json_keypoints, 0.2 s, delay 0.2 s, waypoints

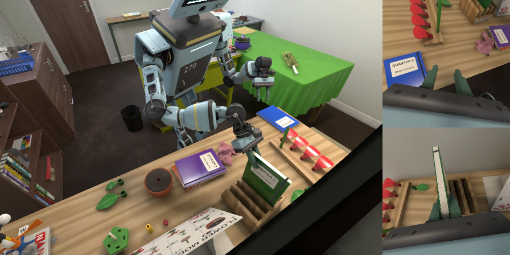R 706 -292 227, 67 -10 -74, -14 -99 0, 16. L 487 163 180, 45 -47 -76, -72 -70 0, 40. Base. Camera 819 -727 796, -53 49 -69, 71 71 -4
{"right": {"points": [625.8, -280.5, 315.4, 708.2, -274.5, 226.6, 703.1, -310.1, 226.7]}, "left": {"points": [433.5, 219.3, 271.3, 465.7, 142.6, 179.8, 508.7, 184.4, 179.6]}, "base": [0.0, 0.0, 0.000]}

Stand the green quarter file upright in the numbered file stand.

{"right": {"points": [621.1, -280.9, 283.8, 704.3, -282.2, 196.7, 701.4, -302.4, 196.6]}, "left": {"points": [433.7, 220.3, 270.2, 466.1, 142.6, 179.5, 509.1, 184.3, 179.0]}, "base": [0.1, 0.0, 0.000]}
